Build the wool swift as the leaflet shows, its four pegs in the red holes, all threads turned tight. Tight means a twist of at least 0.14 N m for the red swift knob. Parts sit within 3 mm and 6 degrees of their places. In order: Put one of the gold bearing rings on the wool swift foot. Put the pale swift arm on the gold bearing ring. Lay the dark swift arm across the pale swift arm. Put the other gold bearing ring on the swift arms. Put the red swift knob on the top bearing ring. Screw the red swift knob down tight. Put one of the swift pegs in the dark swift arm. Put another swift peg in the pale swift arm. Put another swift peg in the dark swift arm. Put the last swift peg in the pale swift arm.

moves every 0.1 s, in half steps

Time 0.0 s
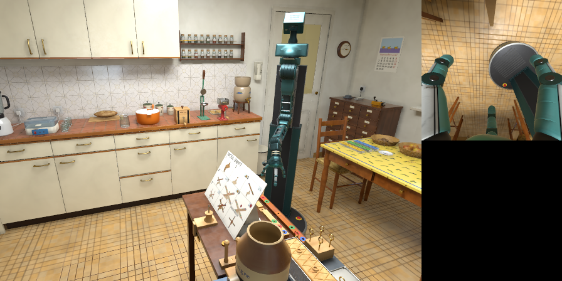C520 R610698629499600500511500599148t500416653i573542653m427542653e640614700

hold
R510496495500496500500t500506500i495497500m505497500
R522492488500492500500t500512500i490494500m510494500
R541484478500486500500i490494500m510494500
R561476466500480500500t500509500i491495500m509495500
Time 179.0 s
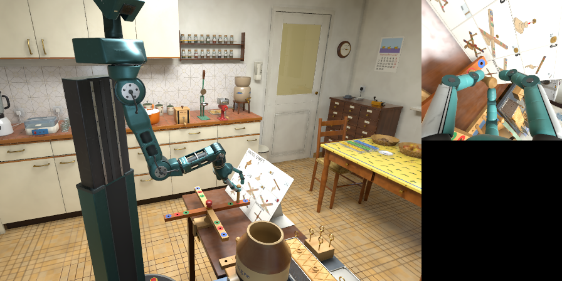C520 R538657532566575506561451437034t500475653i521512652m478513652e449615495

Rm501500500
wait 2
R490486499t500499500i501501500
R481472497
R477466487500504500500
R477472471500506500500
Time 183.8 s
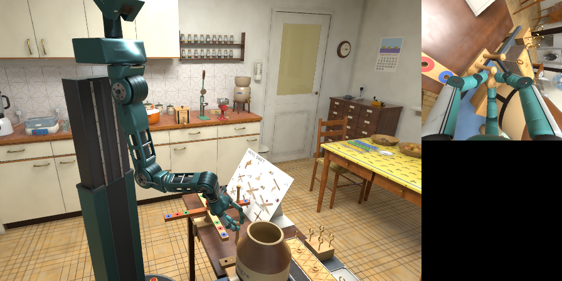C520 R531660466566575493547452426017t500482652i513507652m485509652e440617482

R496458596500486500500t500517492i482490489m520487488
R495458598501486499500m520487488
R493458599501486499500m520487488
R489462598501486499500m520487487
R483466598501486501500
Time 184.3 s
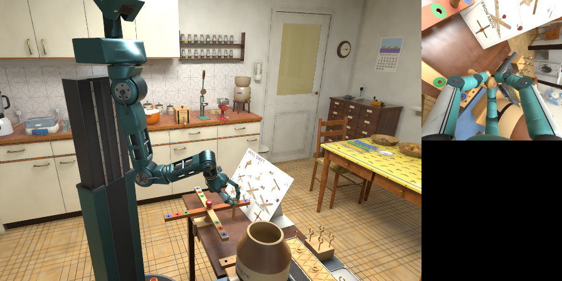C520 R529649493567574501555451432017t500483652i513507651m485509652e437617486

R476472600501486501500
R469476599501484499500
R461484597501484499500m520487488
R452490594503484500500m520487488
R445498590501486501500m520487487
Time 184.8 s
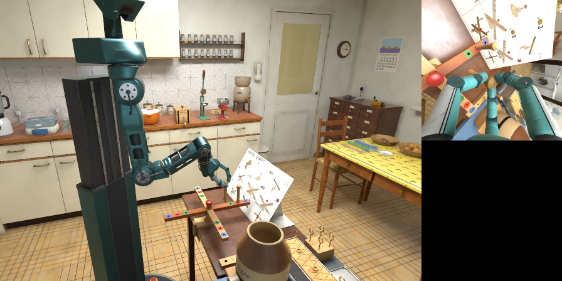C520 R520644519566574510564452440017t500483652i513507651m485509652e433617488

R440504586500486500500m520487487
R433512582500486500500m520487487
R430516580503486500500m520487487
R427518577503484500500m520487488
R430518574501486501500m520487488
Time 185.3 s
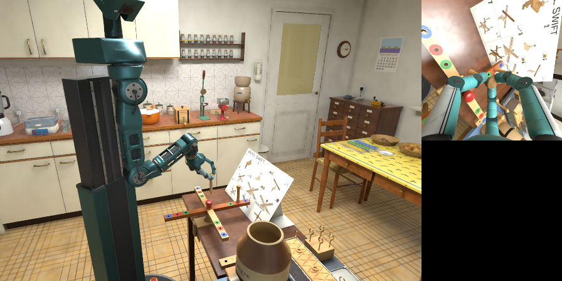C520 R502647541565574518570451448017t500483652i513507651m485509652e426618486

R435518568501488501500m520487488
R445514558501488501500m520487488
R459510542500490500500m520487488
R472508528m520487488
R487504515t500517491m520486488
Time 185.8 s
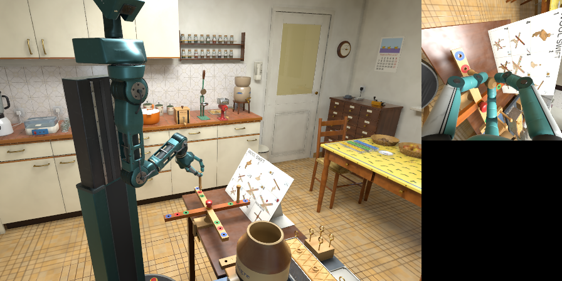C520 R489650555563574522574451454017t500483652i513507651m485509652e426617484

R496500504501498501500m520486488
Rm520486487
Rm520486487
Rm520486487
Rm520486487
Rm520486487
Rm519486487
Rm519486487
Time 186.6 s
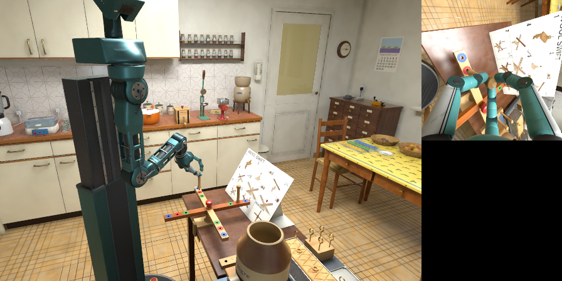C520 R488650555562575524575452455016t500483652i513507651m485509652e426617484

R501504501m519486488
R503506500499500499500m519486488
R503510500m519486488
R500512500m519486488
R500516500m519486488
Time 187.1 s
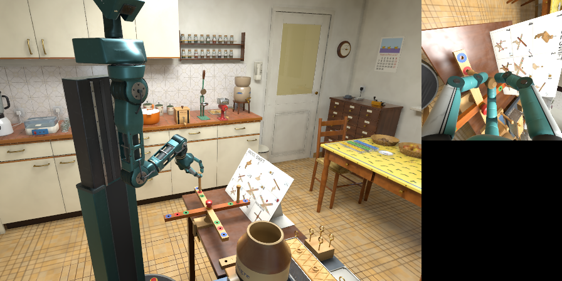C520 R489653555563574523575451455016t500483652i513507651m485509652e426617484

R500518500m519486488
R500520500m519486488
R499520499m519486488
R500516500m519486488
R500510500m519486488
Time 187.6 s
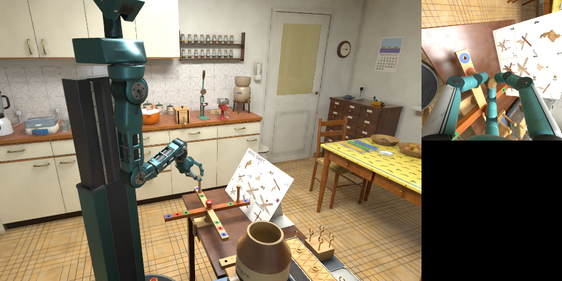C520 R489657555563574523575451455016t500483652i513507651m485509652e425617483

R500504500m519486488
Rm519486488
Rm519486488
Rm519486488
R500500500t500513494i487492493m514489492
Rt500504498i495497498m505496498
Rt500499500i501500500m499500500
Rt500499500
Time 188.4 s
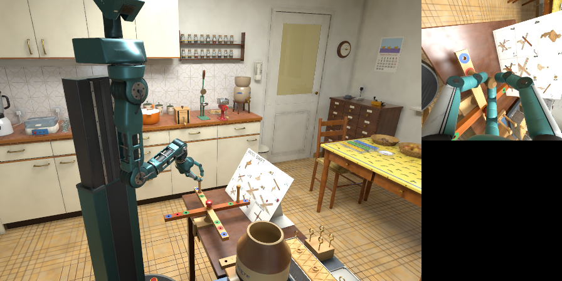C520 R489658555563574523575451455020t500481653i514508652m483510653e425617483

Rt500499500i502501500m499501500
Rt500498500m499501500
Rt500494500i506503500m495503500
Rt500493499i506504500m495503499
Rt500496499
Rt500499500m498501500
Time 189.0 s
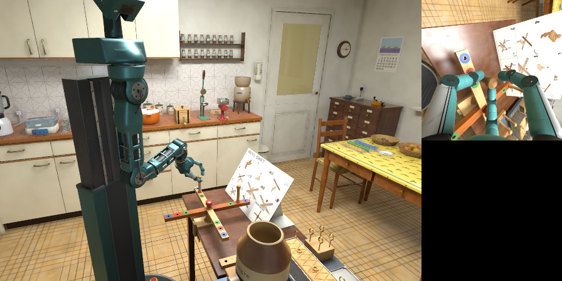C520 R489658555563574523575451455033t500474652i520512652m479512652e425617483

Ri502501500
hold
hold
R491484498
R483468492
R481456477500508500500
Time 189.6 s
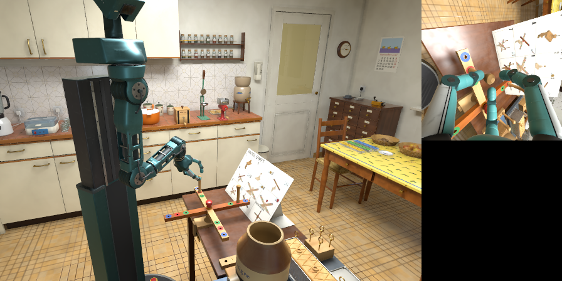C520 R486653554563574523574451454034t500475653i522513652m478513653e425617482

R487456461500516500500
R508470437500518500500
R534488418500518500500
R550504407500520500500
R554514406500518500500
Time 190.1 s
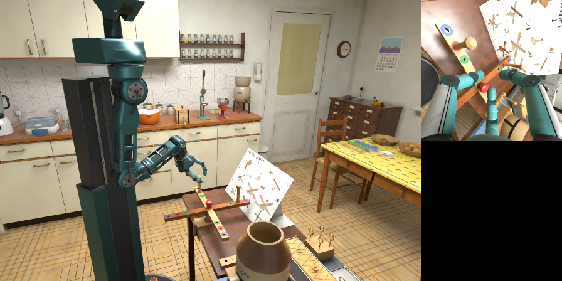C520 R493649535565575513566452442034t500475653i522513652m478513653e418616478

R557518405499518499500
R558518404499520499500
R557518405499520499500
R558518407499520499500
R559518405499518499500
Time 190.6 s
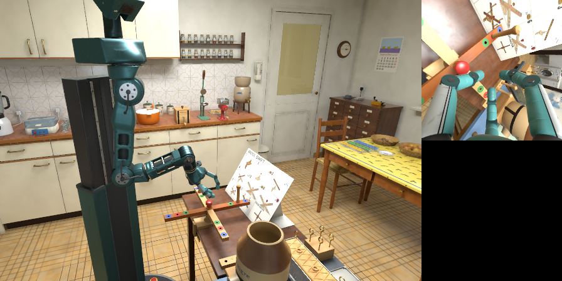C520 R508654509567574502555452432034t500475653i522513652m478513653e415616484

R559518405500518500500
R558520404500520500500
R559518405497520500500
R558518407497520500500
R558518407500520500500
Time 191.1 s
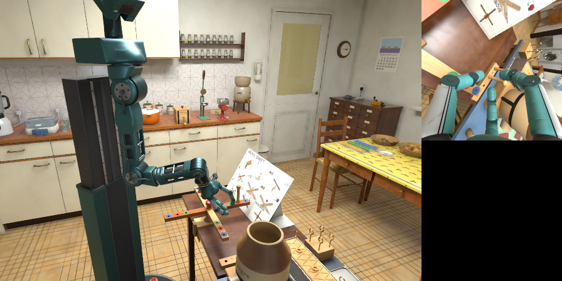C520 R523659484566574491543452424034t500475653i522513652m478513653e427618487

R558518404500518500500
R558520407497518500500
R557528417497516500500
R555538431500514500500
R545546457
